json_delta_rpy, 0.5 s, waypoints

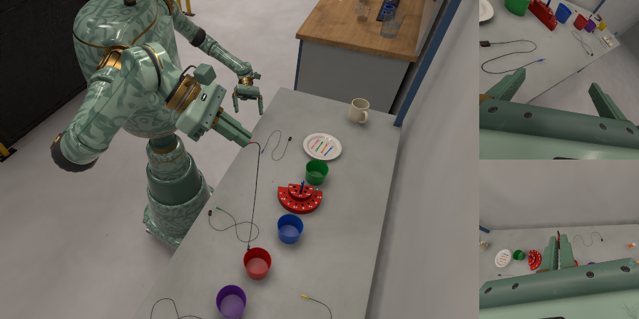R 417 -569 613, 78 -13 -61, -17 -99 0, 6. L 393 101 118, 16 -90 -40, -89 -30 34, 110. Base. Camera 450 -994 1033, -6 66 -75, 100 7 -2

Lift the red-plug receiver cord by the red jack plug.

{"right": {"position": {"x": -0.8, "y": 0.2, "z": 0.0}, "rotation": {"roll": 0.2, "pitch": 0.6, "yaw": 0.1}, "grip": 0.00}, "left": {"position": {"x": -0.3, "y": 0.2, "z": -0.1}, "rotation": {"roll": 0.0, "pitch": -0.1, "yaw": 0.0}}, "base": {"forward": 0.4, "left": 0.1, "turn_left": 0.0}}
